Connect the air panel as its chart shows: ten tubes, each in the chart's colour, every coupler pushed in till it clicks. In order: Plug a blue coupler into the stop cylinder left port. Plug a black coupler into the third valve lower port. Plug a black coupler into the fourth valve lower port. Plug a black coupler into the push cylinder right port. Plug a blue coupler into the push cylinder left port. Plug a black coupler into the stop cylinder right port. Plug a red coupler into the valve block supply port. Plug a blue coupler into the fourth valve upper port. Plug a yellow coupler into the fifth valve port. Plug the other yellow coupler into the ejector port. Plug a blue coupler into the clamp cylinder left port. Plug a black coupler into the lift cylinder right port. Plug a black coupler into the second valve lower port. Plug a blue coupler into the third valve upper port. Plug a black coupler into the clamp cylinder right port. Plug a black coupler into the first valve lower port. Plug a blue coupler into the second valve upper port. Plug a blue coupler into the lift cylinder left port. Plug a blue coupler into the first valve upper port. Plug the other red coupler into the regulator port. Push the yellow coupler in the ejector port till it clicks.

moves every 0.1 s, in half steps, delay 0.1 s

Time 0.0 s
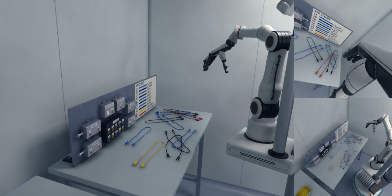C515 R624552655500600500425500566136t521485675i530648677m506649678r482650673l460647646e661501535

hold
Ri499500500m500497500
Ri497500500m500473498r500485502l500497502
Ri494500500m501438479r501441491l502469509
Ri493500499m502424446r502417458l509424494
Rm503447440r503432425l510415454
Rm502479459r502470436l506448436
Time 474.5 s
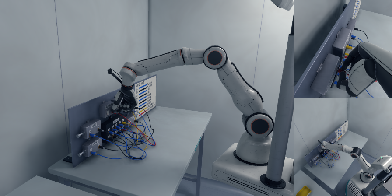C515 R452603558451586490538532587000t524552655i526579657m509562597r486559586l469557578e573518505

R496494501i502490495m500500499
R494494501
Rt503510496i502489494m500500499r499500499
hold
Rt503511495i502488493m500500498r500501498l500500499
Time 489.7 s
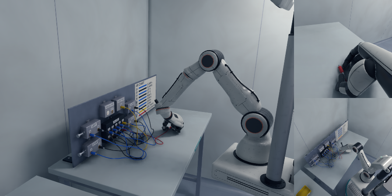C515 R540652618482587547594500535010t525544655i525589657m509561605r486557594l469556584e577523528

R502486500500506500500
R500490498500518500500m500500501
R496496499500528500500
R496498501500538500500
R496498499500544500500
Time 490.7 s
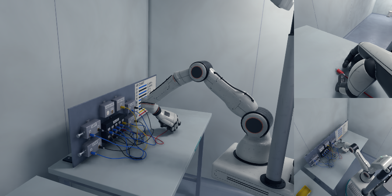C515 R539649618514587548596500472011t525543655i525590657m509561606r486557594l470555584e566541537

R500498502500524500500
R502500500500510500500
hold
R502498500
hold
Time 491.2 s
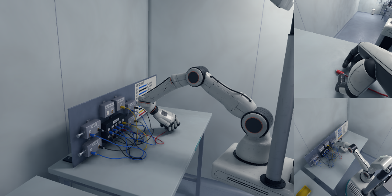C515 R540649618519587546592500462011t525543655i525590657m509561606r486557594l470555584e565545540

R500498500500502500500
R500498502500504500500
R499502504500504500500
R502512502
R502518498
R502516498
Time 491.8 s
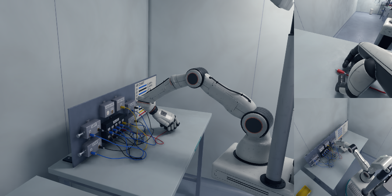C515 R539651619521587545591500459011t525543655i525590657m509561606r486557594l470555584e564548541

R500510500t499505500i500494500
Rt500505500
Ri500495500
Rt499503500i500495500
R504502499t499502500i500495500
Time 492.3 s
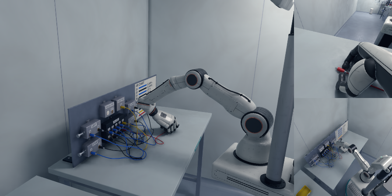C515 R539653619520587546591500460003t525548655i525584657m509561606r486557594l470555584e563549541

Rt499503500i500495500
Rt500503500i501495500
Rt499500499i500498499
Rt500503498i501496497m500501497r500500497l500500498
Rt500507497i501493496m500499495r500500496l501500496
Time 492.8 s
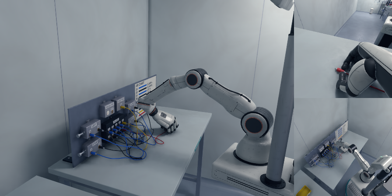C515 R539653619520587546592500460000t525550654i526580657m509561605r486557594l470555584e563548541

Rt500508497i501493496m500500495r500500496
Rt500509497i501493497m500500495r500500496l501501496
Ri501493497m500500495r500500496l501501496
Rt501508497m500500496r500500496
Rt501508497i502492496m500500496r500501496l500501497
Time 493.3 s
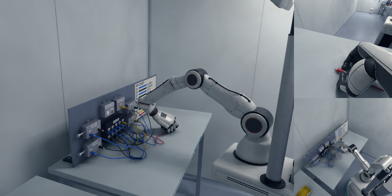C515 R539653619520587546592500460000t525551654i526578656m509561597r486557587l470557578e563548541

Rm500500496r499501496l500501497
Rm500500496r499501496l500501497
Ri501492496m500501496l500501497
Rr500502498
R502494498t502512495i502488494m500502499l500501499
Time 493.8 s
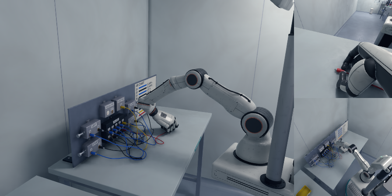C515 R539653619520587546592500460000t525551654i527578656m509562591r486558581l469558573e563548541

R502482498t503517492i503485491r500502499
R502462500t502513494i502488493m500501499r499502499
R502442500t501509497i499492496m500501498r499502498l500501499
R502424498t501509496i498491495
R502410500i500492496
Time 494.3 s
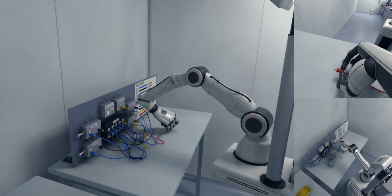C515 R539643619520587546592500460000t524552654i527578657m509564589r485561579l469560572e566542539

R498406498500498500500t503510495i502490495
R490412490502494500500t503512494i502489494m500499501
R475422477502488500500t503514493i503487492
R460426463500478502500t503516492i503486491
R446426450499470504500t503517491i503484490
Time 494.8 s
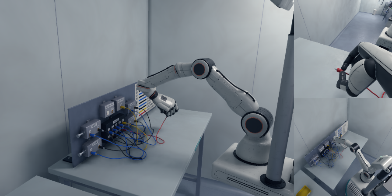C515 R535620615515587547594502467000t525552654i527578657m509564589r485561579l469560572e571530531

R435424442499464506500
R428430435499458506500
R423440430499454508500
R420450425498450510500
R420462425498448510500
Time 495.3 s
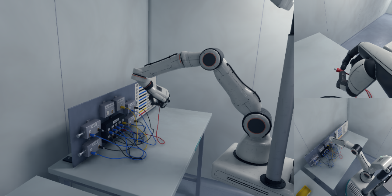C515 R514602598490588547600508506000t525552654i529578657m509564589r485561579l469560572e577517514

R416474421496444511500
R415482418494442511500
R415488418492442513500
R416492423492444513500
R420492423492444513500
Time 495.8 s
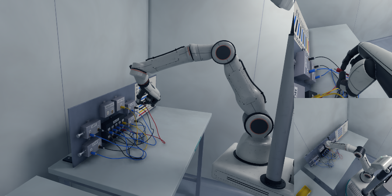C515 R488596575461587530582517555000t525552654i529578657m509564589r485561579l469560572e584511503

R424494424492444513500
R434496434490450512500
R444498446492458513500t504518491
R452504461494468511500
R459518477495478507500
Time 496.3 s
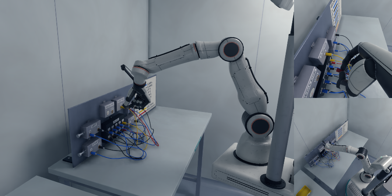C515 R468596555445584503548528583000t526552654i529578657m509564589r485561579l469560572e588508499

R466528494495486505500
R475532506
R484524511
R495512507
Rt504516492i501484491
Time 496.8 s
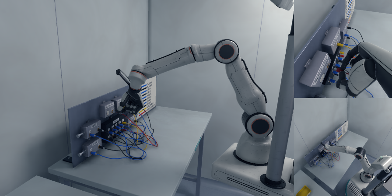C515 R459603554444583496540531586000t526552654i529578657m509564589r485561579l469560572e582511501

Rt504514493i500486492m500501499
Rt503510495i498490494r500501499
Rt502508496i497492495
Ri500493496r500501500
hold
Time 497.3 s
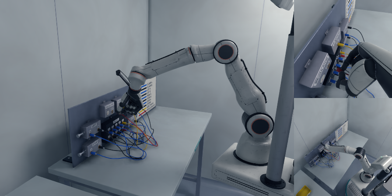C515 R460603554443582496540531586000t526552655i526578657m509565588r486561579l469560571e583511501

hold
hold
R499496504499500496500
R492496509496500489500
R488496510494498487500
R488496510494498487500t502509496i501492496m500499501
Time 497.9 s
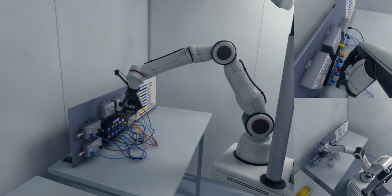C515 R458603555448585495541531586000t526552655i526578657m509565588r486562579l469560572e578514503

R490496510494500487500t503511495i502491495l501499501
R492496509494500489500t503513494i502489494
R497496504497500493500t503515493i503487493
Rt503516492i503486491
Ri503486492
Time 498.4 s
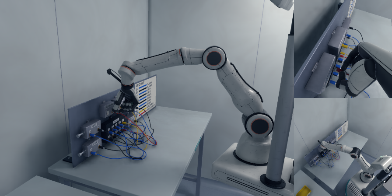C515 R456603556457590491544530584000t526552655i527578657m509564589r486562579l469559572e572518505

Rt502511495i501490494m500501499r500500499l500501499
Rt502508497i500493496
hold
Rt502508496l501500501
hold
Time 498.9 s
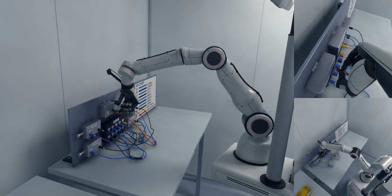C515 R456603556456590491544530585000t526552655i526578657m509565588r486562579l468560571e572518505

R502498502500498500500
R502498502500494500500
R501498504500490500500
R501496504500488502500
R500496502500490502500
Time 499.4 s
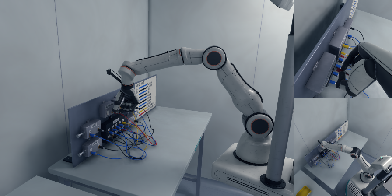C515 R456603557457590489539530587000t526552655i526578657m509565588r486562579l469560572e573518505

R500498502
R498498502
R498498502
R500498502
R500498502
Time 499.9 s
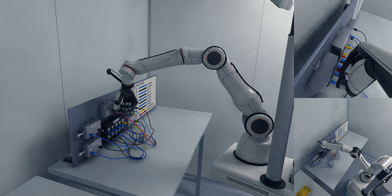C515 R455603557457589487536530588000t526552655i526578657m509565588r486562579l469560572e573518506

Rt502509496i502492496m500499501
Rt502511495i502490495
Rt502513494i502489494
Rt502514493i502487492
Rt503516492i503485491
R502496502t503518491i503484490
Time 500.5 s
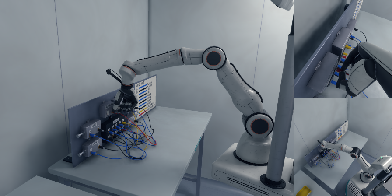C515 R455603557457589487536530588000t526552655i526578657m509564589r486562579l469560572e572518506

R500496502
R498494502i502483489
R494490499t502516491i497481487
R494492497
R498498500t505515492i503484491
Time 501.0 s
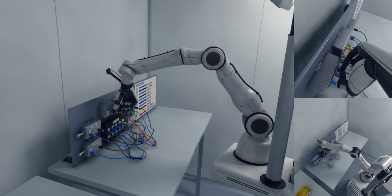C515 R454602558457589487537530588000t524553655i527579657m509564589r486562579l469560572e572519506

R496496501t505517491i503482490
R496494501
R496496501500500500500i504483490
R496496501
R495496503
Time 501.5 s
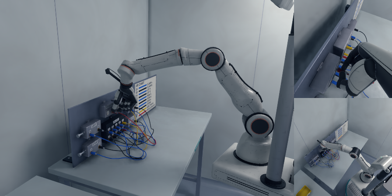C515 R453602558457589487537530588000t525553655i526579657m509564589r486562579l469560572e571520506

hold
hold
hold
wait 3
R495494503
R493494503
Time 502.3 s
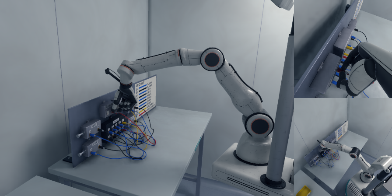C515 R453602558457589487537530588000t525553655i526579657m509564589r486562579l469560572e571520506

R491494505
hold
R491496505
R491496503
R493494503
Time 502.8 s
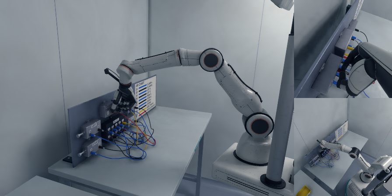C515 R452602558457590487537530588000t525553655i526579657m509564589r486562579l469560572e570521507

R493494503
R491494503
hold
Rt502516491i504482489
hold
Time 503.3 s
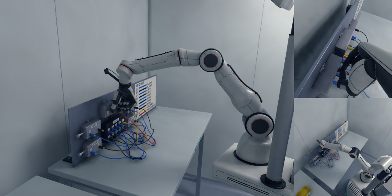C515 R452602558457589487537530588000t524553655i526579657m509564589r486562579l469560572e569521507

hold
R498496502t502512493i503486492
R502498502500500500500t501504498i501495498
R504498501t500499500i500501500
Ri500502500
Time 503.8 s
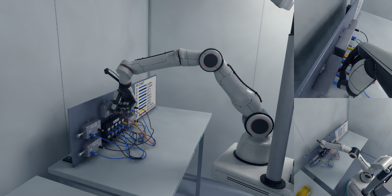C515 R452602559457589487538531587000t523552655i526579657m509564589r486562579l469560572e570520507

Rt501498500i500502500
R504498499t501497500i500503500
R511492498t501494501i499507500m500499503r500499502l500499502
R519486497t500492500i498510499m500499508l501496504
R531480495i499507499m500498510r500497508l500498504
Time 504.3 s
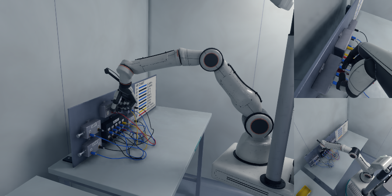C515 R453601558457589487537530588008t524546655i525587657m509562593r486561581l469558574e571519506

R540478493t500497499m500499510r500498505l501498507
R530482493m500500508r500498509
Rr500499507l501500503
Rr500499506l501500502
Ri500499500m499500501l500500502
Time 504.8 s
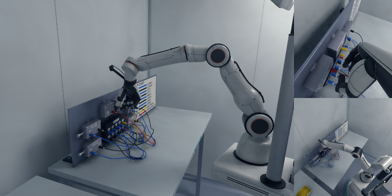C515 R458598557457589487537530588012t524543654i525591656m509562604r486557592l469557581e576516505

R504496499l500500502
R517486495l500500502
R528478493m500500501
R537474498502502502500l501499501
R539478511501502504500l501499501
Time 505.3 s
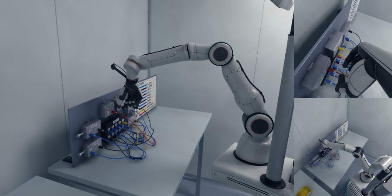C515 R463595556456589488538530588012t524543654i525590656m509561605r486557593l469556584e581512503

R539486533503504509500
R535494555504506511500
R535502569506508513500
R532506573506508513500
R520512560504506511500
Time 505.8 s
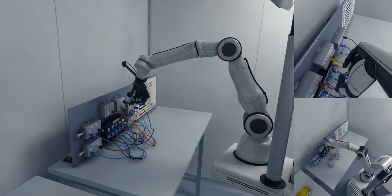C515 R471594571447584494539531587012t524543654i525590657m509561605r486557594l470555584e590508505

R502518547505504509500
R487524530
R480526519
R486516508
hold
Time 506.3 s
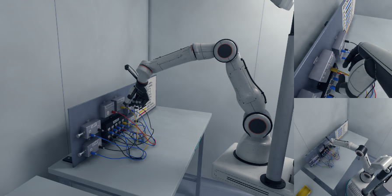C515 R468600579444583496539531587012t524543654i525590657m509561605r486557594l470555584e586511509

hold
R502496500
Rt500503500i500497500
R498502502t500501500i500499500
R491504503t501504499i501496498m500500498r500500498l500500499
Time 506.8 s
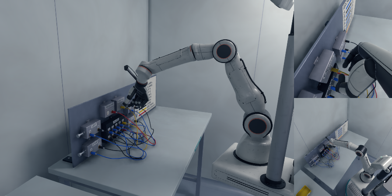C515 R468600580444582496539531587009t524544654i525589657m509561605r486557594l470555584e585511509

R487506504t500503500i500497500m500501500r500500501l500500501
R487508504t500502499i500496499m500501499r500500499l500500499
R487506504t500499501i500499501m500500501r500500501l500500501
R487506504t500501500i500498499m500500501
R489508504t501504499i501495498m500500497r500501497l501501498
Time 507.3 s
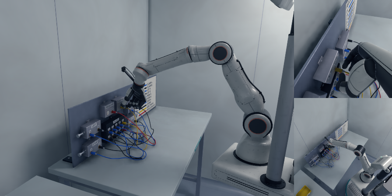C515 R464603581444583496539531587006t525546654i525586656m509561605r486557594l469555585e581514510

R491504503t500504500i500497500m500500501r499500500l501500500
R496502501t499504501i500497501r500500501
Ri499502501
Rt500503500m500501501
Rt500500499i500498499
Rt501504498i501493498m500500497r500500497l500501498
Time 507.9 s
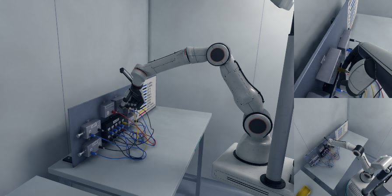C515 R462604581444582496539531587000t524552655i525585656m509562605r486557594l470555585e580515511

Rt501507496i502490496m500499495r500500496l501500496
Rt501508496i502490496r500500496l501501496
Rt501509496m500500495r500500496l501501496
Ri501491496m500500495r500500496l501501496
Rm500500496r500500496
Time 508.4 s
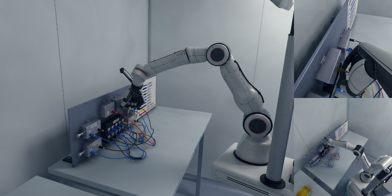C515 R462604581444582496539531587000t525553654i526581656m509561599r486557588l470557579e580515511

Rm500500496r499501496l500501497
Rm500500496r499501496l500500497
Rt501511495i502489495m500500496r499501496l500501497
R500496500t502515492i503485492m500501497r500501497l500501497
R498494500m500502498r500502498
